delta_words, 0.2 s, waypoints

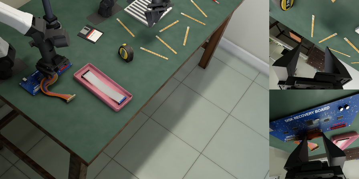R -134 1307 1060, 33 92 -20, 63 -6 77, 48. L 289 1219 1348, 32 80 -51, 44 35 83, 75. Camera 1337, 13 78 61, 99 -17 0

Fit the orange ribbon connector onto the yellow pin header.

R down 4 tipaway 0 close 10 L right 0
